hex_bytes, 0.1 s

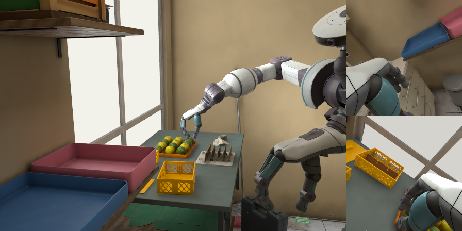R 85 432 1646, -2 100 1, -97 -2 23, 13, tips 21 41 153, 33 74 154, 9 75 154. L 220 302 612, -20 98 -4, 96 21 18, 59, tips 21 -18 154, 34 -97 155, 9 -98 155. Base. Camera 574, 0 19 98, 100 2 0

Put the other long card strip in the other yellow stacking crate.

768718809814801834E3B8008008008008008008008008008008008008008008007F5800800800800800800800800800800800800
